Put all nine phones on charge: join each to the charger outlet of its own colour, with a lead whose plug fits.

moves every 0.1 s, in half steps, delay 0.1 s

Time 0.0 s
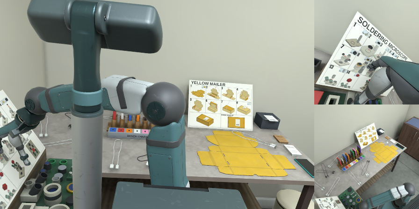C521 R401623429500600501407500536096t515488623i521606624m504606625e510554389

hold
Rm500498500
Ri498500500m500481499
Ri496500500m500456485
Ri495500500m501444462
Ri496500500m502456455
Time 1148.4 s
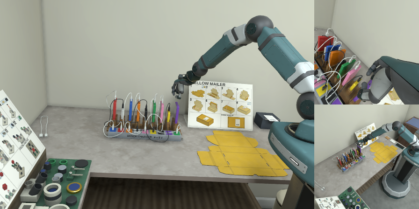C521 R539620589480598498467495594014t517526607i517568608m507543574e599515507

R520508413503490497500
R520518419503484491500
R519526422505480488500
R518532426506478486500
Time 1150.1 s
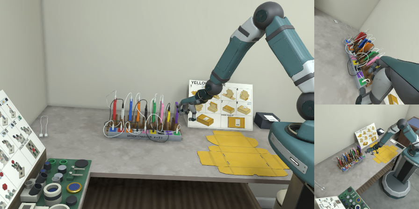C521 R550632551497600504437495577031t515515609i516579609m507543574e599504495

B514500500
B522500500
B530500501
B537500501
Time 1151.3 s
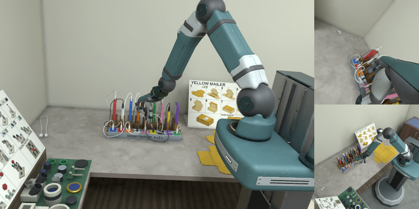C521 R494632546497600504437495577031t515515609i516579609m507543574e548504491

B571500501
B571500501
B570500500
B568500500
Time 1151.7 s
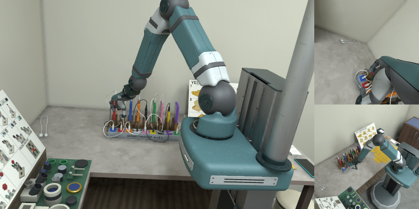C521 R463632543497600504436495577031t515515609i516579609m507543574e517504488

B566500501
B563500501
B558500501
B553500501
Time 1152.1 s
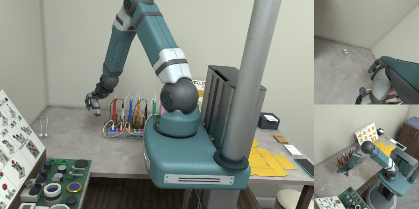C521 R434632541497600504436495577031t515515609i516579609m507543574e487504486

B548500501
B543500500
B536500500
B529500500
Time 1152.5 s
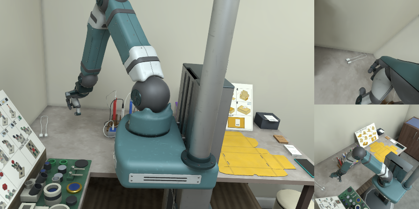C521 R413632539497600504436495577031t515515609i516579609m507543574e466504484

B522500500
B514500500
B507500500
hold
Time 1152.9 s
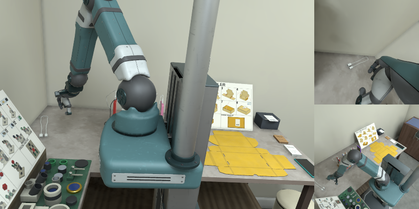C521 R405632538497600504436495577031t515515609i516579609m507543574e456504483

hold
hold
hold
R478526517494500495500t500496506i500507510
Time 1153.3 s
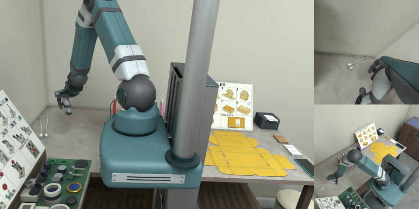C521 R405632538497600504436495577031t515515609i516579609m507543574e455504483

R458554535489498493500t500492513i500507515
R450566542489498491500t500491513i500506512
R449562540489498491500i500504506
R453556537489498491500
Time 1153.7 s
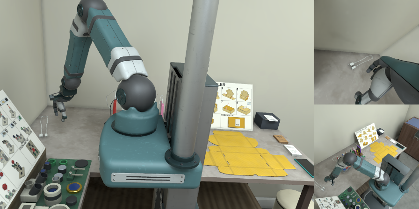C521 R397643545503600497435504576044t515506621i515587623m507543574e449514489

R458552533491498492500t500499501
R464546527494498493500t500499501
R473534521494498495500
R484516511
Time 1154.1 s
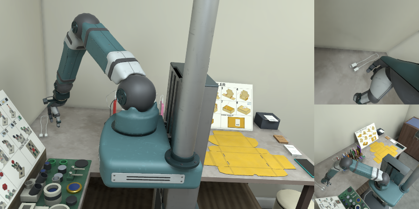C521 R388654552509599490435514574046t515505623i515590624m507543574e442529495

hold
hold
hold
hold
R489526484500496500500
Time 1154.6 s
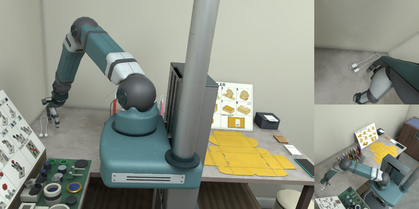C521 R387655553509599489435514574047t515504624i515590624m507543574e441532496

R478550469500494500500
R475554466501494502500
R478546469501494502500
R484536475500494500500
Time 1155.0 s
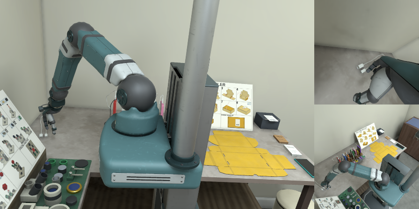C521 R383664548510599490432514572047t515504624i515590624m507543574e437537496

R488528481500496500500
R493526490
R497524497
R500518500
